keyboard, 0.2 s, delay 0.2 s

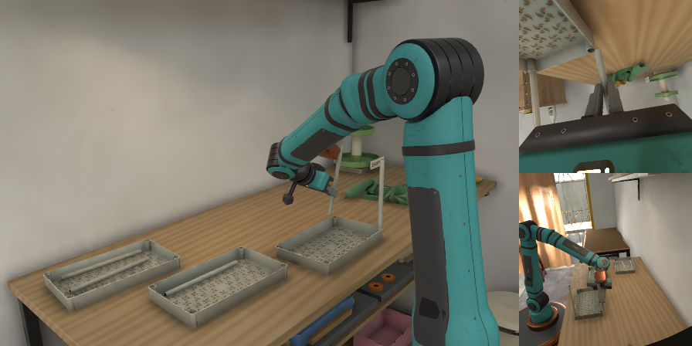R 197 411 1273, 64 58 50, -62 0 79, 11. Base. Camera 518, -1 26 97, 100 4 0

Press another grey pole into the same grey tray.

> d1 f4 w2 x11
